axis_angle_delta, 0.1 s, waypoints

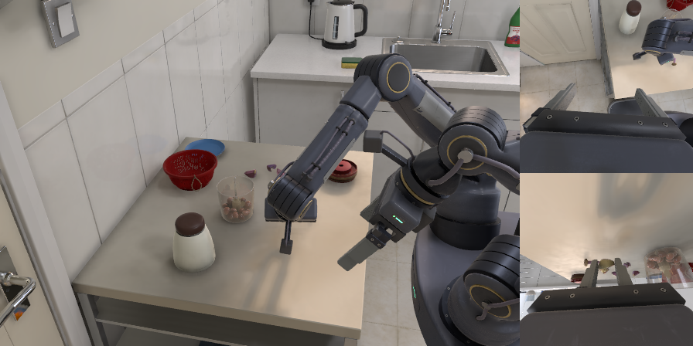R 468 -30 925, 10 -67 -74, 99 16 0, 30. L 310 284 1150, 53 -12 -84, -21 -98 0, 110. Base. Camera 315 846 1610, 21 -82 -53, -97 -23 -3

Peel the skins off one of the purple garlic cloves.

right position: -0.4 1.8 -0.4; rotation: -0.66 -0.19 0.73 12.9; gripper: 2.9
left position: 0.0 0.0 0.0; rotation: -0.31 -0.95 -0.05 0.2
base: 0.0 0.0 0.0
